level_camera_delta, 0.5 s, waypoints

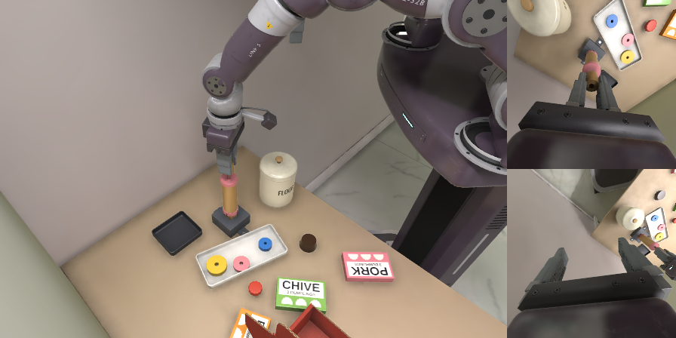R 100 377 842, 0 100 0, 7 0 -100, 94. L -50 562 559, 0 100 0, -29 0 -96, 23. Base. Camera 783, 1 72 70, 100 -1 0

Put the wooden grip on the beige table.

R500500500500500500500 L547485494501505500494 B500500500
